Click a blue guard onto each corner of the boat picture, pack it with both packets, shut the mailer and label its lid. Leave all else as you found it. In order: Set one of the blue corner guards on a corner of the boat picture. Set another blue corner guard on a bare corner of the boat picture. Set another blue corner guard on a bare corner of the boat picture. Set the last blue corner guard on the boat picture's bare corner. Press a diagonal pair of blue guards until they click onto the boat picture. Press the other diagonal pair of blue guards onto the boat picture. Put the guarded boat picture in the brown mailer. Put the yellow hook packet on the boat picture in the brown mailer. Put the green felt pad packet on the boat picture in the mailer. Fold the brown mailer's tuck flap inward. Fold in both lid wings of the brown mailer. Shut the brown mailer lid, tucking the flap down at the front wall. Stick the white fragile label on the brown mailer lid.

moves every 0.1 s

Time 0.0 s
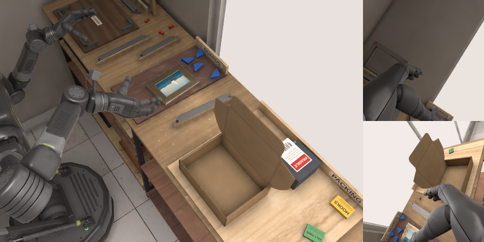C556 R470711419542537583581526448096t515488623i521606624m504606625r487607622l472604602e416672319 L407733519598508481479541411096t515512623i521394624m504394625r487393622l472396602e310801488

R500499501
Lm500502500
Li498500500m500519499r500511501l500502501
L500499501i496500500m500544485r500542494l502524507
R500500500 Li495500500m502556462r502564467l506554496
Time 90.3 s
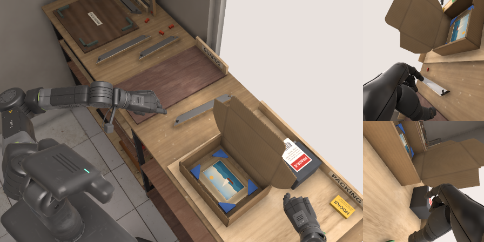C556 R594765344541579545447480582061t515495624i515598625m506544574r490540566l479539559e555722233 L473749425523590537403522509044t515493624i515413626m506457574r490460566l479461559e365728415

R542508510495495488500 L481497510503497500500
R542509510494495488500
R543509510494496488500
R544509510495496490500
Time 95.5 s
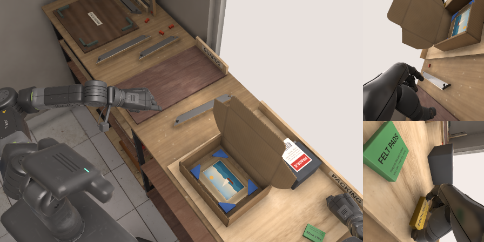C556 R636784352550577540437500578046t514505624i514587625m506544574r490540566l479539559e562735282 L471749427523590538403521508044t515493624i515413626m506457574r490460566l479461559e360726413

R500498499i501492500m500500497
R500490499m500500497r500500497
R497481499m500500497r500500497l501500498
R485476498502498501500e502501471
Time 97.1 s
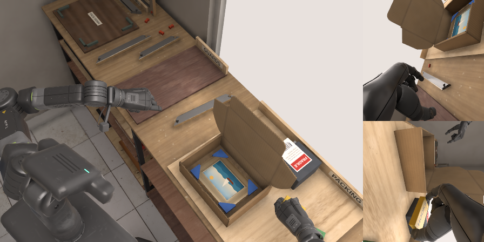C556 R585764344541568561422492562045t514506625i515586625m507545564r490541558l479541552e554725232 L471749427523590538403521508044t515493624i515413626m506457574r490460566l479461559e360726414

R459490506500496499500
R460491515498497500500
R462492522496499501500
R463493527495499501500
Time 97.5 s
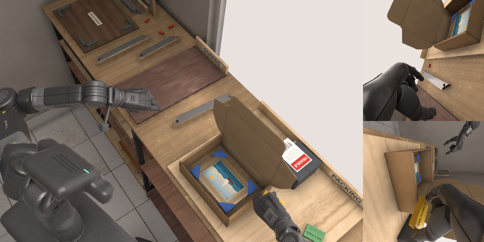C556 R569761348539569561420493559045t514506625i515586625m507545564r490541558l479541552e555723232 L471749427523590538403521508044t515493624i515413626m506457574r490460566l479461559e360726414

R462493528495499501500
R462493527495499501500
R462493527494499501500
R462493527494499501500
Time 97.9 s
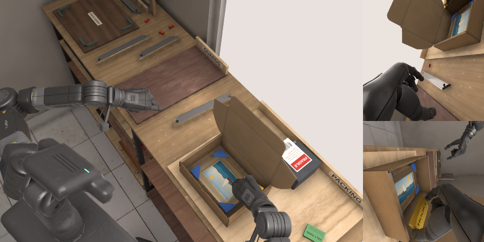C556 R553759360537574556419497558045t514506625i515586625m507545564r490541558l479541552e558732244 L471749427523590538403521508044t515493624i515413626m506457574r490460566l479461559e360726414

R465493526495500500500
R478495516497500500500
hold
hold
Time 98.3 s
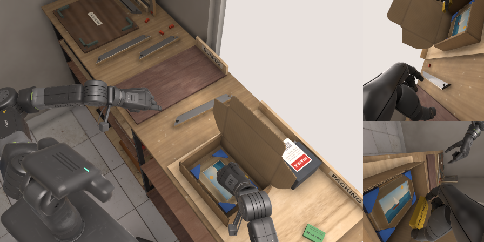C556 R543757367537577552419500558045t514506625i515586625m507545564r490541558l479541552e560737256 L471749427523590538403521508044t515493624i515413626m506457574r490460566l479461559e360726414

hold
R500499499
R499509500
R499525499
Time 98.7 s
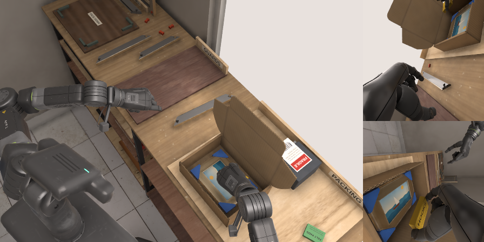C556 R543758366537577552419500558045t514506625i515586625m507545564r490541558l479541552e560738256 L471749427523590538403521508044t515493624i515413626m506457574r490460566l479461559e360726414

R499538498
R500542497
R500535498
R500522499
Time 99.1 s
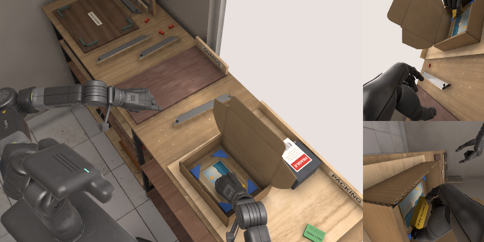C556 R543774366537577552418500558045t514506625i515586625m507545564r490541558l479541552e557743253 L471749427523590538403521508044t515493624i515413626m506457574r490460566l479461559e360726414

R499512500
R500509500
R500507499t500504500i500496500
Rt501500500i500499500
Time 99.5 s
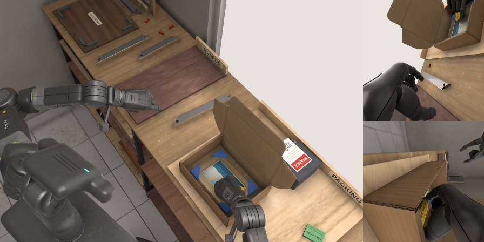C556 R543779366537577552418500558045t514506625i515586625m507545564r490541558l479541552e556744252 L471749427523590538403521508044t515493624i515413626m506457574r490460566l479461559e360726414

Rt500499500i500501500
Rt500498500i500502500
Rt499498500i500502500
R500499500t500497500i500503500
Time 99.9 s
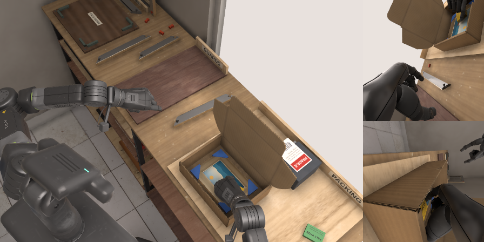C556 R543779366537577552418500558048t514503625i515588625m507545564r490541558l479541552e556744252 L471749427523590538403521508044t515493624i515413626m506457574r490460566l479461559e360726414

Rt500495500i500507500m500499504r500500502l500499502
Rt501496500m500500506r500498503l500499503
Rm500500506r500499506
Rm500500506
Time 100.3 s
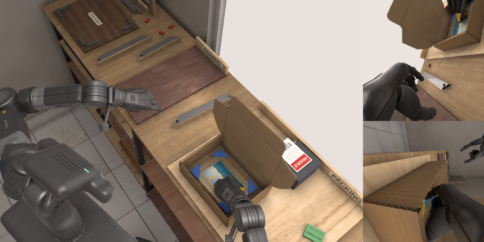C556 R543779366537577552418500558056t515499625i515595625m507544570r490540561l478540555e556744252 L471749427523590538403521508044t515493624i515413626m506457574r490460566l479461559e360726414

R500494500l500500502
R500486500r500500502
R500473500500501500500m500500501r500500502
R500460499l501500502
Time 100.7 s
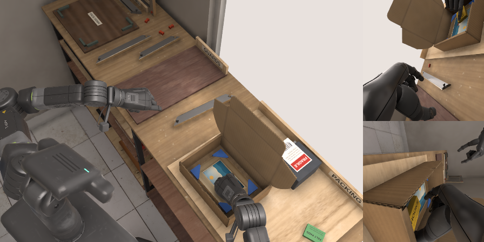C556 R543773366537577552419500558056t515499625i515595625m507544573r490540565l478540557e557743253 L471749427523590538403521508044t515493624i515413626m506457574r490460566l479461559e360726414

R502454497499500500500t500501500i500498500l501499503
R507458494498498501500t500505501i500494501m500500499r500500499l501500501
R516471489496497503500t500501500i500499500m500500501r500500501l500500501
R528488481493495504500t500504500i500496500m500500499r500500499l500500499
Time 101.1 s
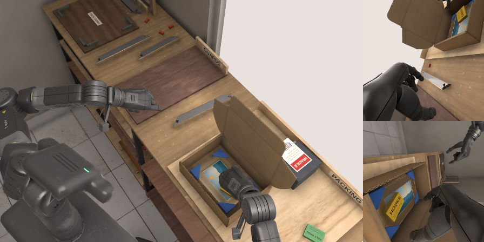C556 R546757363535579551418500557051t515502625i515591626m507544573r490540565l479539559e560736253 L470749427523590538403521508044t515493624i515413626m506457574r490460566l479461559e360726414

R535499476492494505500t500498499i500502499m500500501r500500501l500500501
R537502474493495505500t500501500i500498500
R536505475495497504500t500498500i500503500
R536507476t500499500
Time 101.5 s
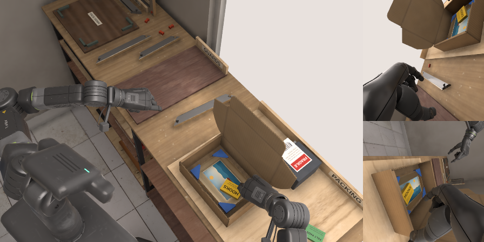C556 R560758353527585545414500551051t515502625i515591626m507544574r490540566l478539559e560731248 L471749427523590538403521508044t515493624i515413626m506457574r490460566l479461559e360726414

R536509476
R537510476501501500500
R536511477501502500500
R536511477502502500500e497492488
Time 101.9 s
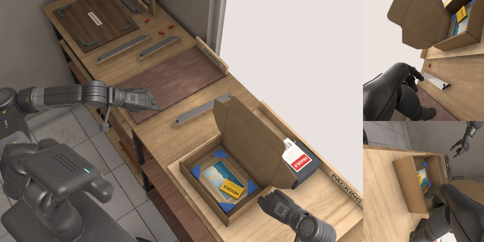C556 R575762344526585545414499552053t515500625i515593626m507544574r490540566l478539560e558728241 L471749427523590538403521508044t515493624i515413626m506457574r490460566l479461559e360726414

R536511477
R536510478500501500500
R537511480498501501500
R538511482497500501500
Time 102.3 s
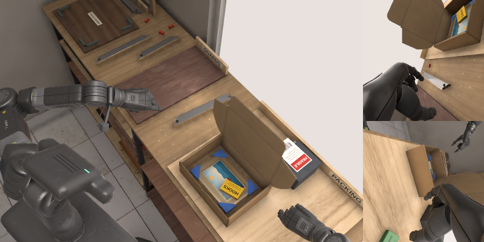C556 R591767334526585545415498553053t515500625i515593626m507544574r490540566l478539560e558728240 L471749427523590538403521508044t515493624i515413626m506457574r490460566l479461559e360726414

R538511483496499501500
R538511483495499501500
R529509486495500501500
R514504493497500500500
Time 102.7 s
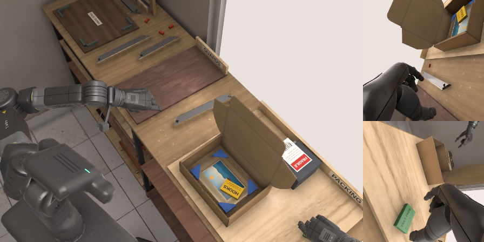C556 R606772328523588541414499552054t515500625i515593626m507544574r490540566l478539560e560731248 L471749427523590538403521508044t515493624i515413626m506457574r490460566l479461559e360726414

hold
hold
hold
R501510504
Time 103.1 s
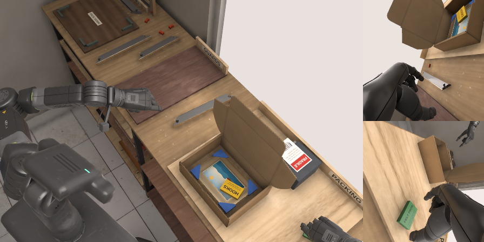C556 R606772327524588540414500552054t515500625i515593626m507544574r490540566l478539560e560731249 L471749427523590538403521508044t515493624i515413626m506457574r490460566l479461559e360726414

R503520507
R502522507500500499500
R502517504
R500513502
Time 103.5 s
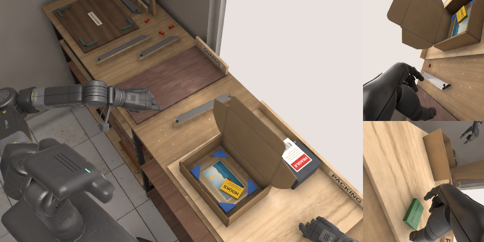C556 R608780329525588540414500552054t515500625i515593626m507544574r490540566l478539560e560735252 L471749427523590538403521508044t515493624i515413626m506457574r490460566l479461559e360726414

R499510500
R499505500
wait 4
Ri501500500
hold
R500500501
